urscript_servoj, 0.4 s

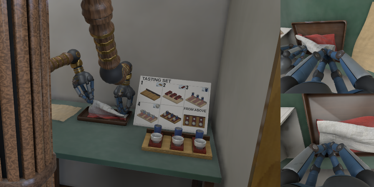R joints 4 30 -10 58 5 -88 -40, 754 -226 28, 0 0 -100, 71 70 0, 0, tips 0 -8 179, 11 0 180, 0 7 181, -11 0 180. L joints -16 24 3 74 21 -92 -29, 703 -25 100, 0 -38 -92, -71 65 -27, 0, tips 0 9 181, 11 3 183, -1 -9 183, -10 1 184. Torso joints 560. Base. Camera -776 -559 617, 95 14 -28, 17 -98 6
servoj([0.0772, 0.5223, -0.1797, 1.0190, 0.0911, -1.5288, -0.7051]) # right
rq_move(255) # right
set_thumb([0.000, -0.008, 0.179]) # right
set_index([0.011, 0.000, 0.180]) # right
set_middle([0.000, 0.007, 0.181]) # right
set_ring([-0.011, 0.000, 0.180]) # right
servoj([-0.2815, 0.4265, 0.0446, 1.2847, 0.3588, -1.6048, -0.5104]) # left
rq_move(255) # left
set_thumb([0.000, 0.009, 0.181]) # left
set_index([0.011, 0.003, 0.183]) # left
set_middle([-0.001, -0.009, 0.183]) # left
set_ring([-0.010, 0.001, 0.184]) # left
set_torso([0.560])
set_base([0.000, 0.000, 0.0000])

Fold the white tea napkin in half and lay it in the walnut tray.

servoj([0.0766, 0.5226, -0.1800, 1.0142, 0.0900, -1.5263, -0.7037]) # right
set_thumb([0.000, 0.022, 0.158]) # right
set_index([-0.032, 0.000, 0.146]) # right
set_middle([0.000, -0.036, 0.147]) # right
set_ring([0.032, 0.000, 0.146]) # right
servoj([-0.2521, 0.4270, 0.1042, 1.2595, 0.5195, -1.5775, -0.5956]) # left
set_thumb([0.000, -0.022, 0.159]) # left
set_index([-0.038, 0.000, 0.146]) # left
set_middle([0.000, 0.042, 0.144]) # left
set_ring([0.043, 0.000, 0.145]) # left
set_base([0.000, 0.000, -0.0001])
